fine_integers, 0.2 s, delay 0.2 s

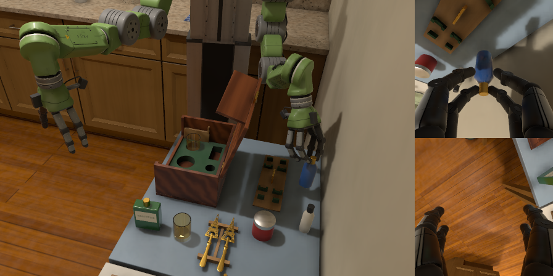R 641 -380 1001, 0 0 -100, 64 77 0, 126, tips 18 -74 147, 18 74 147, -18 74 147, -18 -74 147. L 561 299 920, 38 24 -89, -56 83 -1, 28, tips 18 22 147, 18 -22 147, -18 -14 148, -18 14 149. Base. Camera 1360 42 1570, -79 -4 -61, -8 100 3
64147,-37988,100125,-10692,-29535,-8,12610,1842,-7384,14667,1842,7366,14673,-1842,7366,14673,-1842,-7366,14673,56082,29858,91964,-7846,25639,1691,2814,1807,2235,14654,1842,-2179,14679,-1842,-1432,14842,-1842,1443,14859,0,0,0

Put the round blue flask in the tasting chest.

64160,-37996,100108,-10692,-29531,-12,12610,1843,-7381,14669,1842,7362,14675,-1842,7362,14675,-1842,-7362,14675,61712,27853,99635,-6863,26433,281,2807,1810,2253,14657,1842,-2213,14688,-1842,-34,14288,-1842,-5,14299,8,6,1
